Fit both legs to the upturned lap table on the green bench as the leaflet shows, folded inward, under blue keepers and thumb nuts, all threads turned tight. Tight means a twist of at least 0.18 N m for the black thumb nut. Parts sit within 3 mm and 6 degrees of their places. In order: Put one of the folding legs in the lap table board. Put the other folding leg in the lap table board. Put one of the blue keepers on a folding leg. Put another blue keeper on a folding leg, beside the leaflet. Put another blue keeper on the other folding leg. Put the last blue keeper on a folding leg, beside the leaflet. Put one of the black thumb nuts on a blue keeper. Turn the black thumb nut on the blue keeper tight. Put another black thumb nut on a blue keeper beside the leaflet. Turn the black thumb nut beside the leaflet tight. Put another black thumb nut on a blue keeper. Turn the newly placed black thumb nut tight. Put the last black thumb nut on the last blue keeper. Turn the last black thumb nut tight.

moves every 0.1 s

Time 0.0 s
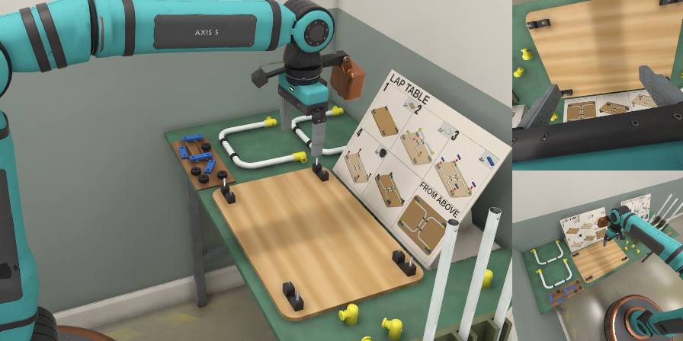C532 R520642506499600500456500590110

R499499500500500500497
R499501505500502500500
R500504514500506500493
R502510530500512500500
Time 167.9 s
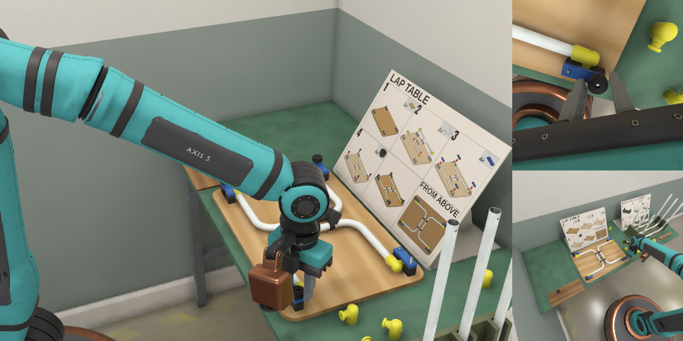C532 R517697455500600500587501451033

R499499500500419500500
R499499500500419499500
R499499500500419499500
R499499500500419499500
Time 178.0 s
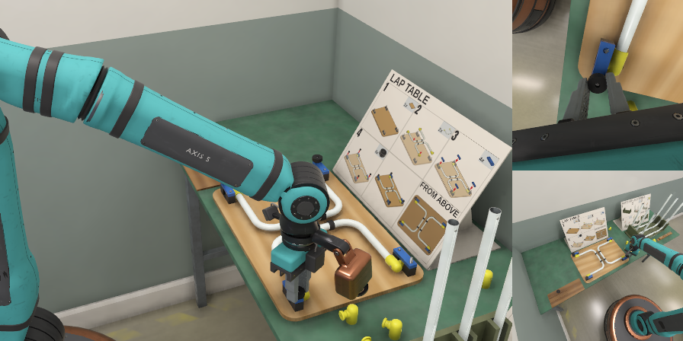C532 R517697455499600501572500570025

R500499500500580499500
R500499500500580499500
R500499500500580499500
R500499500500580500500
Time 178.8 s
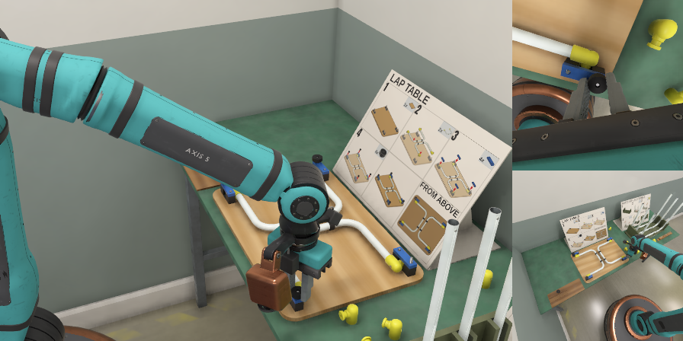C532 R517697455500600500582500442024

hold
hold
hold
R499499500500497500500
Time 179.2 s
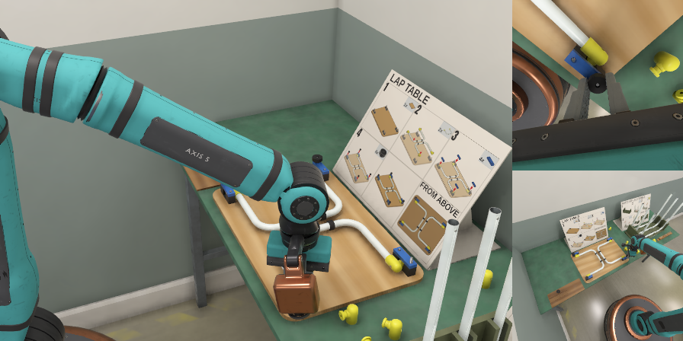C532 R517697455500600501598500482024

R499499500500506499500
R499499500500508499500
hold
R499499500500503500500
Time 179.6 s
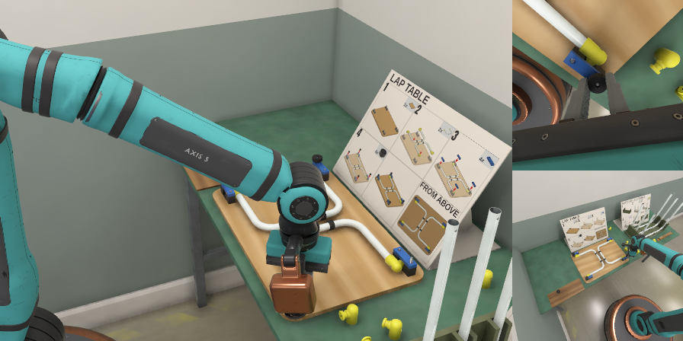C532 R517697455500600500597500476024

hold
hold
hold
R499499500499521500500
R499499500499539500500
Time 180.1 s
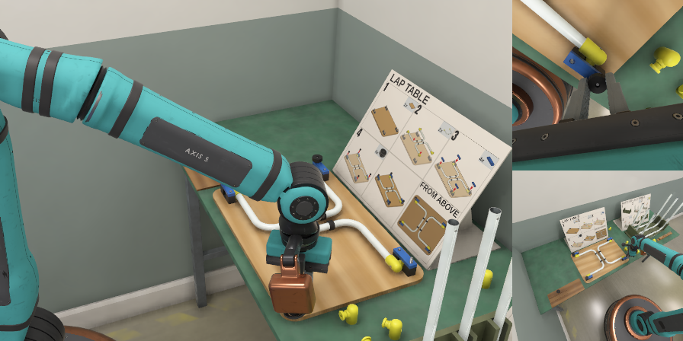C532 R517697455500600500596500473024

R499499500499540500500
R499499500500528500500
hold
hold
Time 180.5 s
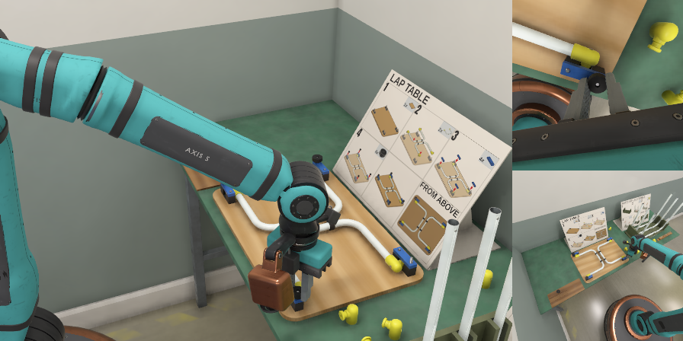C532 R517697455500600500582500443024

hold
hold
R499499500500501500513
hold
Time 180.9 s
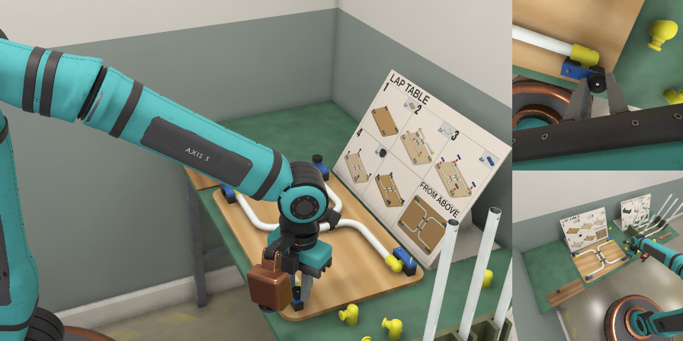C532 R517697455500600500581500441029

hold
hold
R499497500
R499489501
R498478503
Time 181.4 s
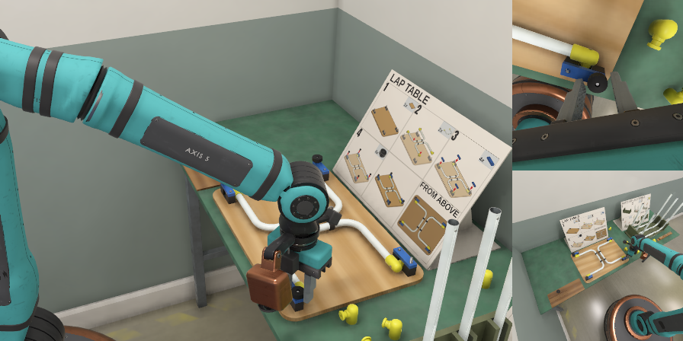C532 R517696455500600500581500441037

R494468517500499499500
R488464534500497500500
R480472556500495500500
R474483572500494500500
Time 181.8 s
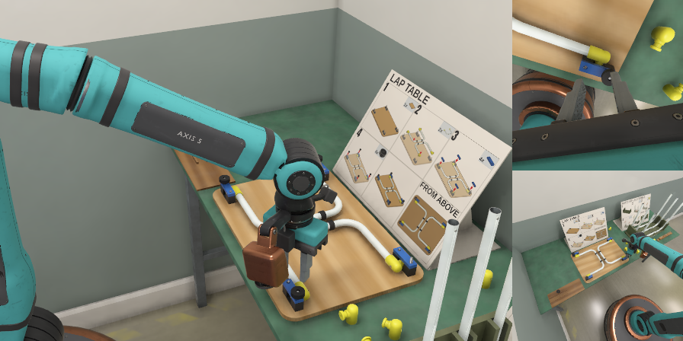C532 R514687462500600500582500443037

R470492583500493500500
R468498589500493500500
R466500591501493500500
R466501592501493500500
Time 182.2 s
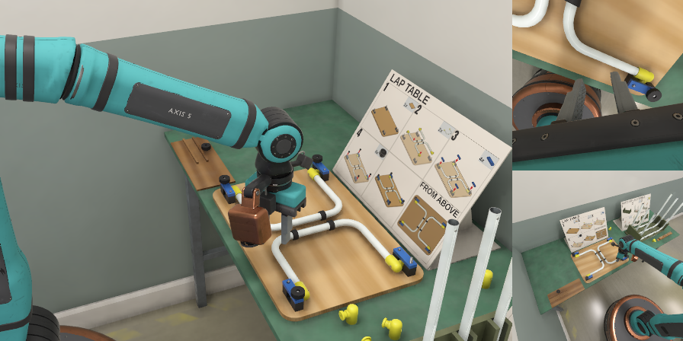C532 R506686487500600499585499448037

R466501592501493500500
R466500592501493501500
R466500592501492501500
R466500592502492501500
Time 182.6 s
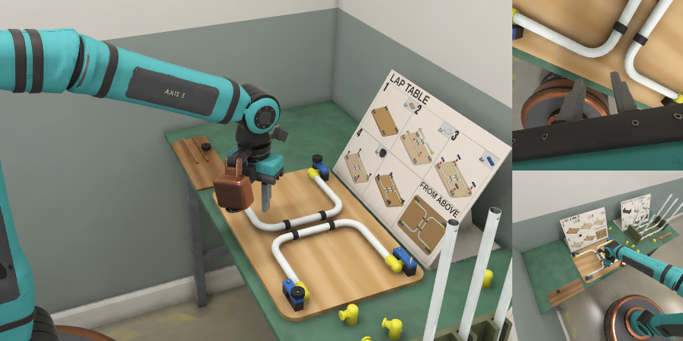C532 R496686514501600498589499454037

R466501592502492500500
R466501592501493500500
R467501592501493500500
R467501592501493501500
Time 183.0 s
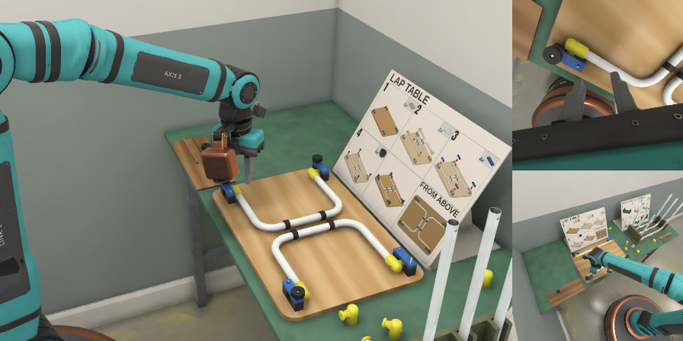C532 R486686541501600499592499461037

R467501592501493501500
R466501592501492501500
R467501592501492501500
R467501592501492500500
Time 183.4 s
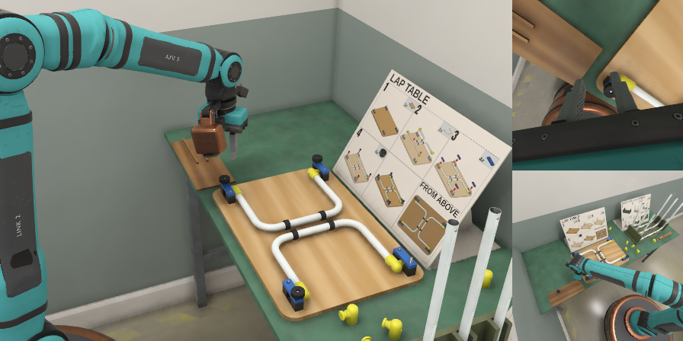C532 R477687568500600498595499468037

R467501592501493500500
R467502591501493500500
R470510584501493501500
R474519573501494501500
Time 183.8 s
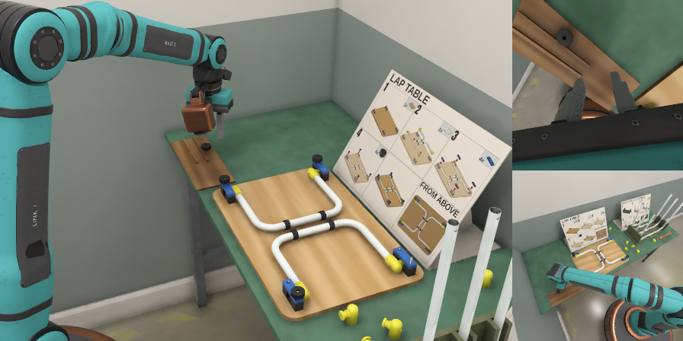C532 R467687595501600498597499475037

R482526551
R489528531
R495521514
hold
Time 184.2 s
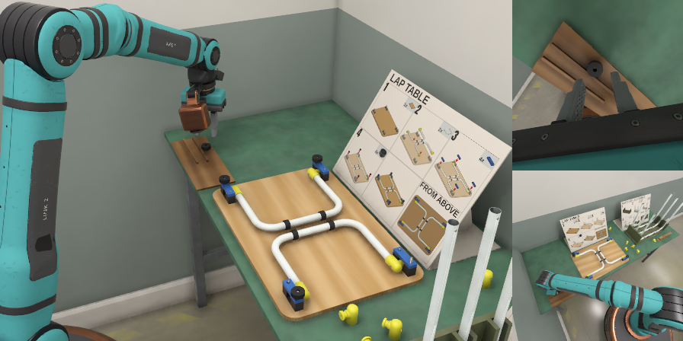C532 R462695608500600499598500478037

R499504501
R499500499501500500500
hold
R500499499
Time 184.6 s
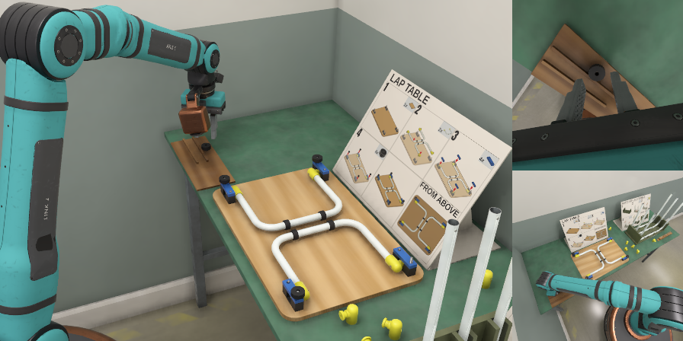C532 R462697609500600499598500478037

R500500499
R499508500
R498516500500499500500
R498522500
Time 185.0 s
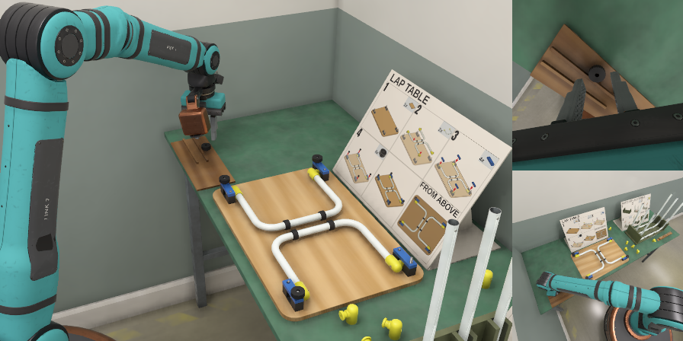C532 R462698609500600500598500479037

R498522499
R499516499
R499508499501500500500
R500503499
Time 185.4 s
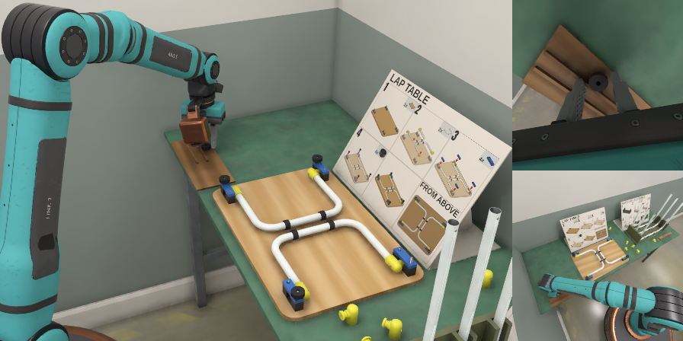C532 R462704609500600499598500479037

R500500499501500500464
hold
R500498499500500500500
hold
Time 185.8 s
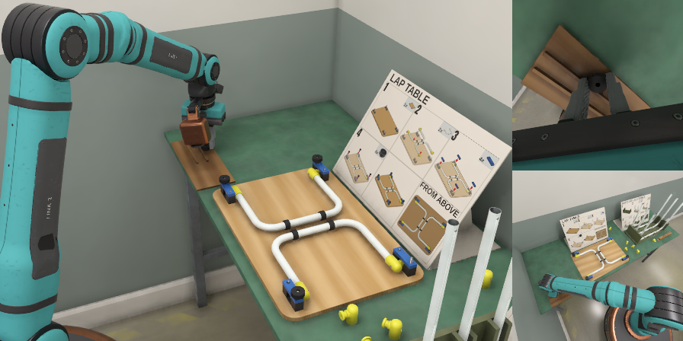C532 R462705609500600500598500479025

hold
hold
R499499499
hold
R499499498
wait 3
R500489498
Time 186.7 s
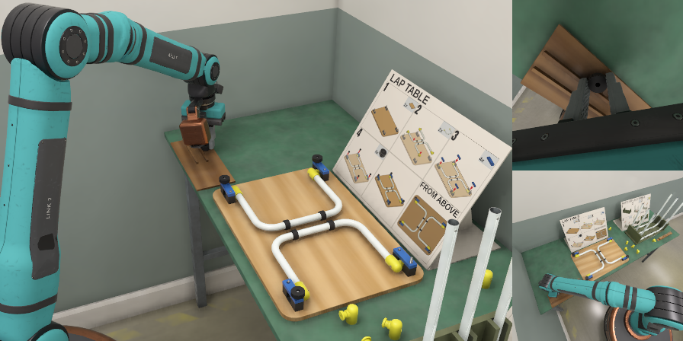C532 R462705609500600500598500479025

R500477498
R501456497
R505442492500498500500
R520445476500492500500
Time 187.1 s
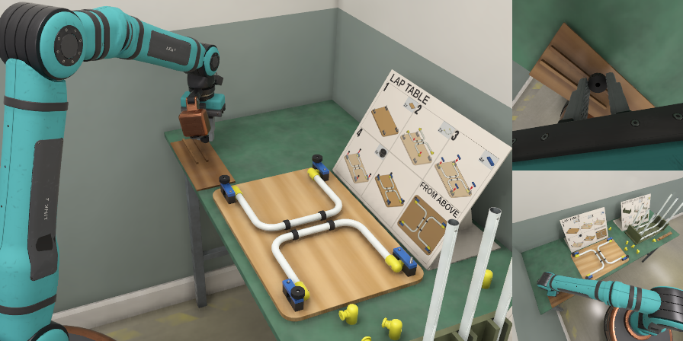C532 R462696608500600500598500479025

R536457457500485500500
R550475441500479500500
R558487432500476500500
R561494428500474499500
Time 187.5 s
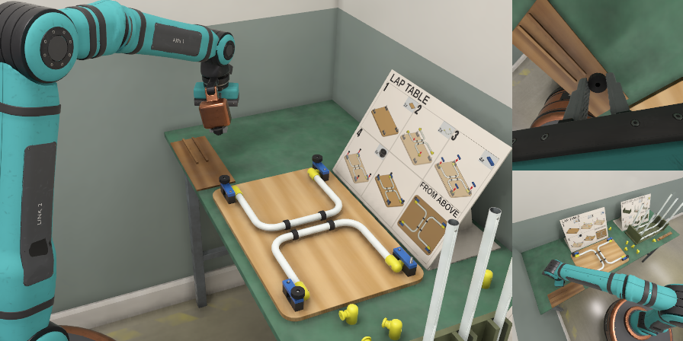C532 R474685594499600500600501497025

R562497427499474499500
R563497426499474499500
R563498426499474499500
R563498426499474499500
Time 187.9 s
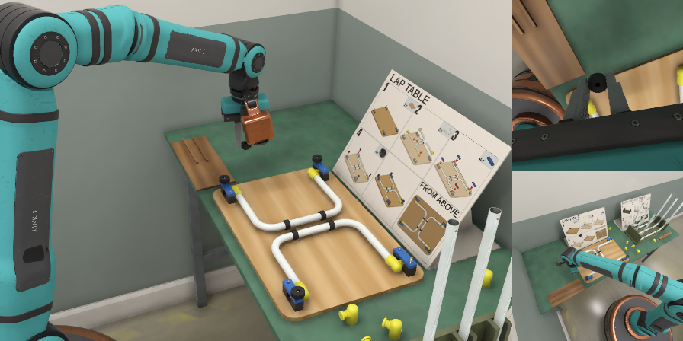C532 R493685573499600500597501524025

R563498426500473499500
R563498426500473499500
R563498425500473499500
R563498425499474499500
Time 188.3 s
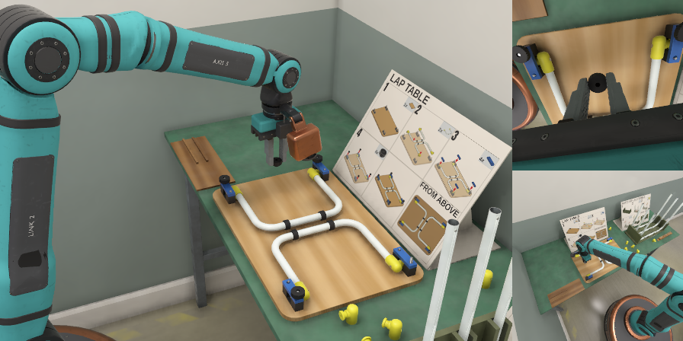C532 R509684555499600501589500546025

R563499425499474499500
R564499426499474499500
R564499426499474499500
R564498426499473499500
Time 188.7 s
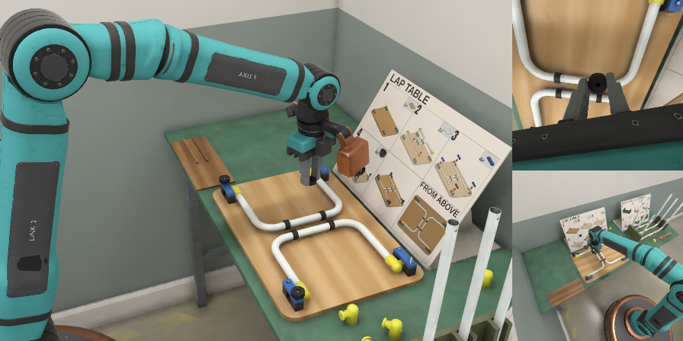C532 R531684531499600501571500571025

R563498426499473499500
R563498426499473499500
R563499426499474499500
R563499426500474499500
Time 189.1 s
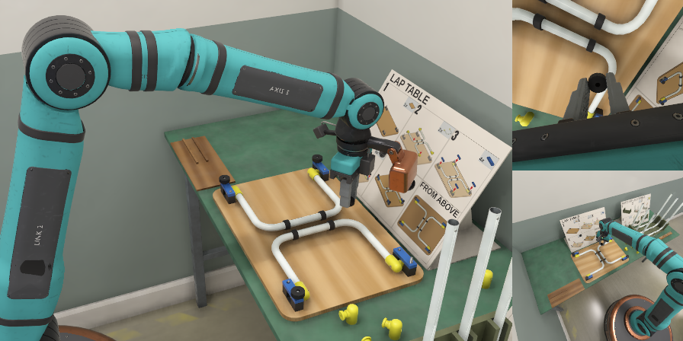C532 R549684509500600500549500587025

R563499426500474500500
R560499430499475500500
R556499435499477500500
R545499448499481499500
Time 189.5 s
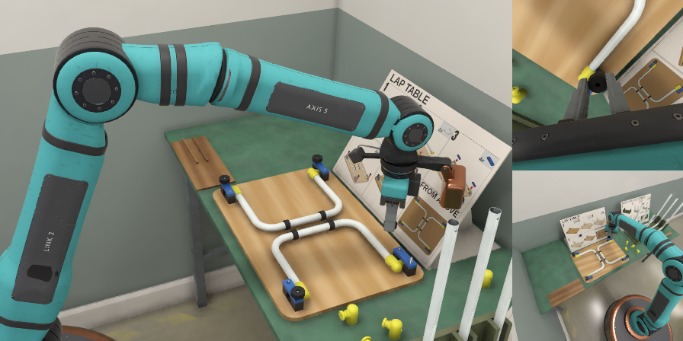C532 R568684488499600500525500597025

R534499461500486499500
R520499476500491499500
hold
R503498495
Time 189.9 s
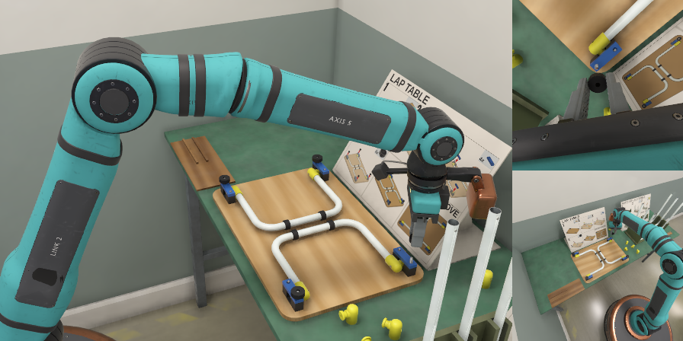C532 R576684478500600501513499599025

hold
hold
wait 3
R499498501
R499498502
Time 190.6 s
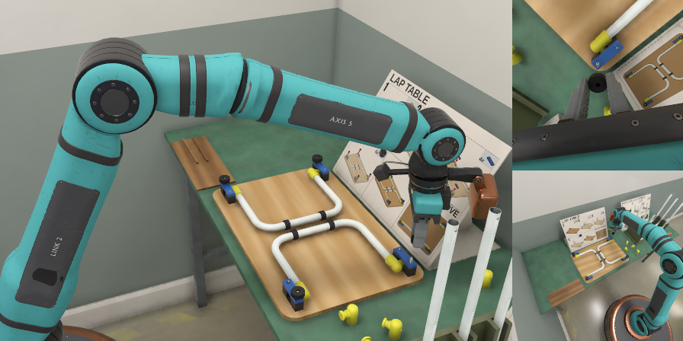C532 R577684478500600500512500599025

hold
hold
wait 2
R498505501
R497512501
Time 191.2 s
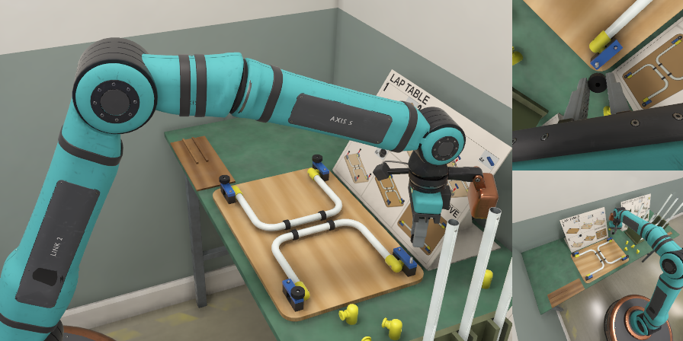C532 R577684478500600500512500599025

R496521501
R495525500
R495524500
R496519500
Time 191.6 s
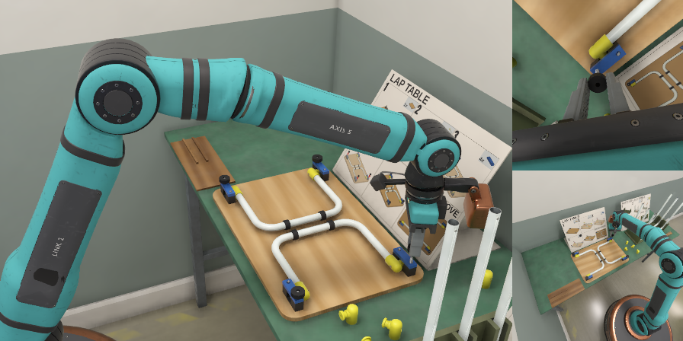C532 R576690478500600500512500599025

hold
hold
R499501501
hold
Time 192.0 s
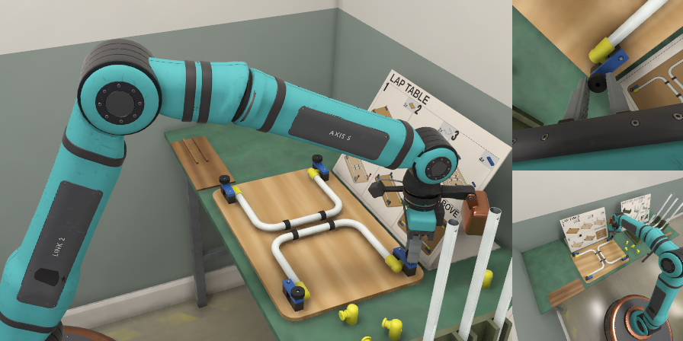C532 R575694478500600500512500599025

hold
R499502500
R499504500500504500500
R499504500500523500500
R500502501500545500500
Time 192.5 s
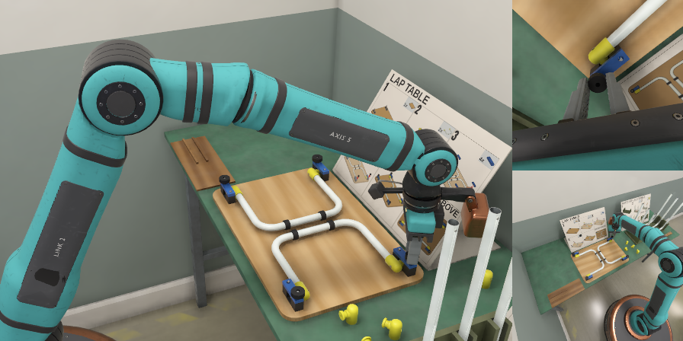C532 R575695478500600500517500599025

R500500501500564500500
R500499501500574500500
R500499501500578500500
R500499501500580500500
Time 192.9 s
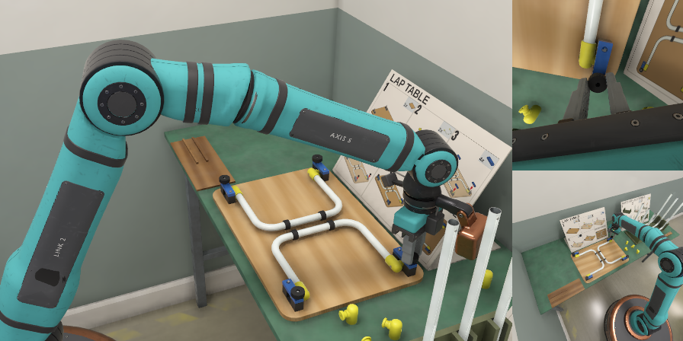C532 R575695479500600500575500566025

R500499500500580500500
R500499500500580500500
R500499500500580500500
R500499500500580500500
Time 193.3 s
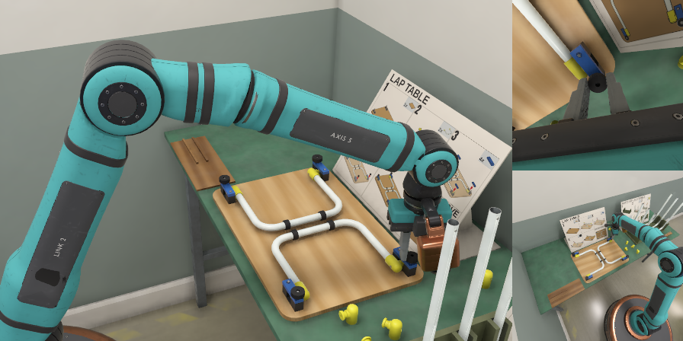C532 R576695479500600500599500490025

R500499500500580500500
R499499500500581500500
R499499500500570500500
R499499500500549500500
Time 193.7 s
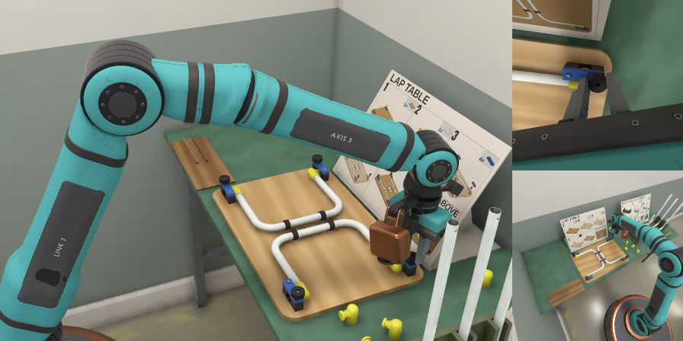C532 R576695479500600500560500420025

hold
hold
hold
hold
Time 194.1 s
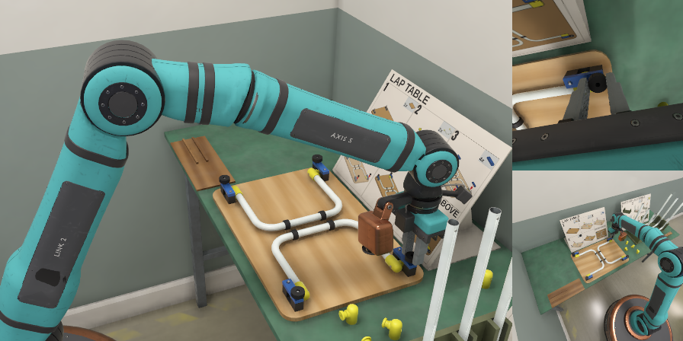C532 R576695478500600500541500409025

hold
hold
R499499500500477500510
R499499500499454500508
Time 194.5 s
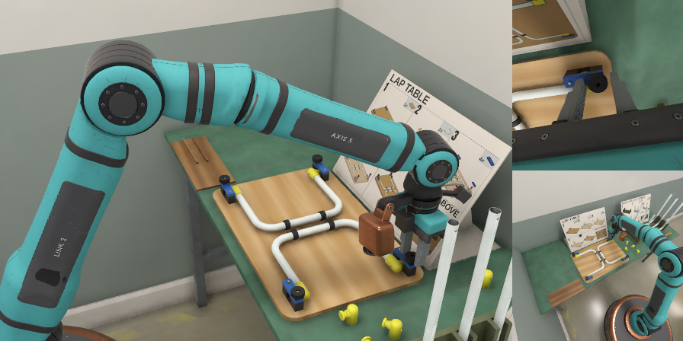C532 R576695478500600500548500412035

R499499500499433500500
R499499500499424500500
R498499501500421500500
R498499501500420500500
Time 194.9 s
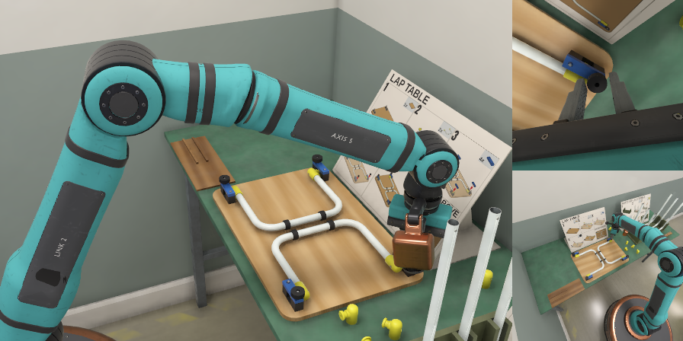C532 R576696478499600500595501469033

R498499501500420500500
R499499500500419500500
R499499500500419500500
R499499500500419500500
